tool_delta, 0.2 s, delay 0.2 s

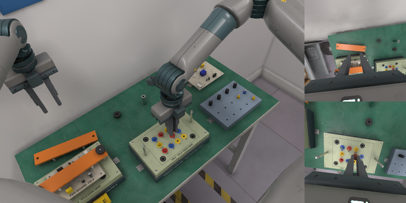R 18 721 460, 0 100 0, 79 0 61, 10. L -362 559 468, 0 100 0, 79 0 61, 35. Base. Camera 819, -6 77 64, 100 7 0

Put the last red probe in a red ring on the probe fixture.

R500500521500500500490 L500500500 B500500500
